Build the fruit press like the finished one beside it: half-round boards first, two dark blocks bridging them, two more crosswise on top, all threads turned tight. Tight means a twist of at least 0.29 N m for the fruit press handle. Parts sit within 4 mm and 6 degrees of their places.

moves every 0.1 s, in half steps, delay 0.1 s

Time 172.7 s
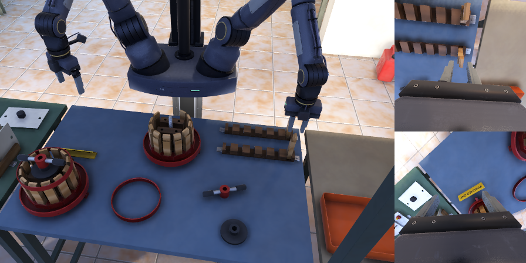C544 R391672482500600500580500439100e410571546 L590698453500600500599500485030e580587509

L499566503
L499556503
L501534502500502500470
L499516503
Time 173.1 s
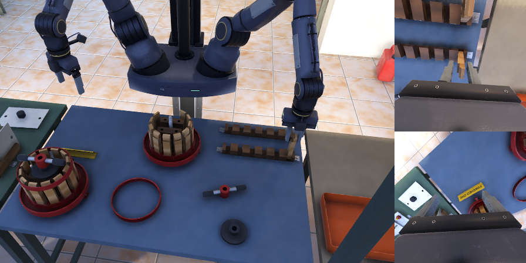C544 R391672482500600500580500439100e410571546 L590710453500600500599500485030e582593503

L501506502
hold
hold
hold
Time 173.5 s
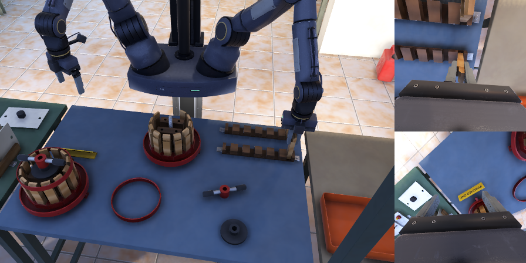C544 R391672482500600500580500439100e410571546 L590712453500600500599500484015e583593503

hold
L498484501
L497464502
L484436506498504501500
L468416509500508500500
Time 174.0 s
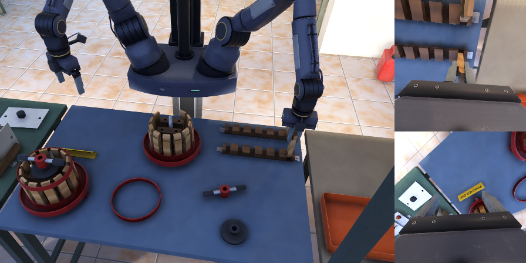C544 R391672482500600500580500439100e410571546 L589705453500600500599500483015e581589506

L439416517500514500500
L418436521500520500500
L402452527500526500500
L395462527500528500500
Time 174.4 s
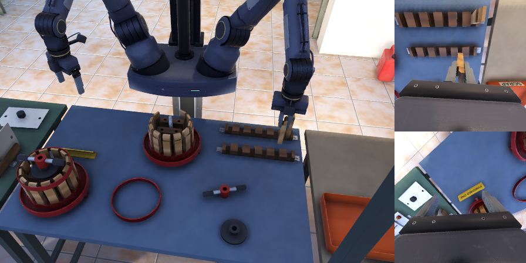C544 R391672482500600500580500439100e410571546 L574691457500600500596500471015e575581515

L392468529501528502500
L392470529501528502500
L392470529500528500500
L392470526500528500500
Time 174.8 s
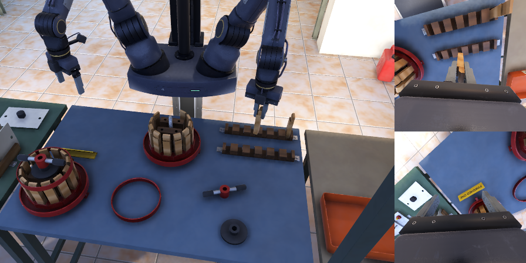C544 R391672482500600500580500439100e410571545 L549684463501600500587499450015e570577520

L395470527501526502500
L393470528501526502500
L395470529500528500500
L392470529500528500500
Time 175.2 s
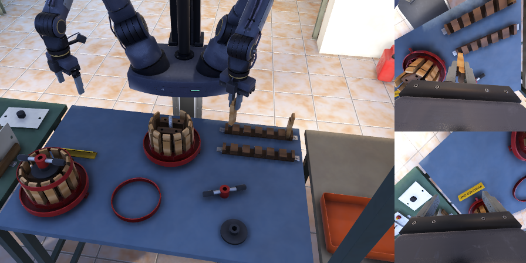C544 R391672482500600500580500439100e410571545 L530679467501600500577500436015e565575520

L393470528500528500500e481500479
L395470527501528502500
L396470528501528502500
L393470528501526502500
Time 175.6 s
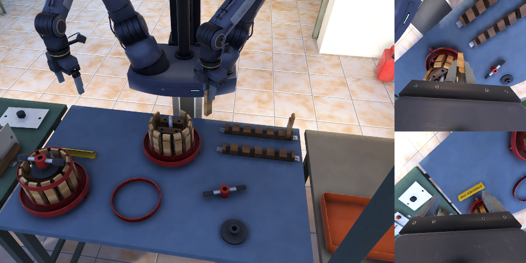C544 R391672482500600500580500439100e410571545 L508673472501600500563500422015e560575515

L393470528500526500500
L393472528500528500500
L395486527498528501500
L401508525499526503500
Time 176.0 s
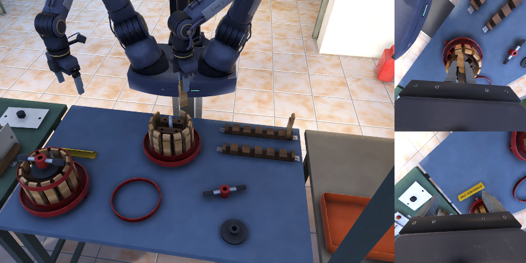C544 R391672482500600500580500439100e410571545 L486668477501600500547500412015e550576507

L423538522501520502500
L448562516500514500500
L472580509
L489586505498504501500
